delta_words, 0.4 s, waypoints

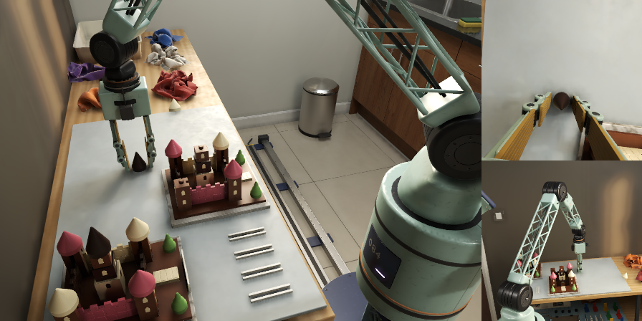R -300 637 858, 0 100 0, 96 0 28, 54. Base. Camera 1454, 0 60 80, 100 0 0

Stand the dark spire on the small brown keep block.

R right 0 tipaway 0 close 17
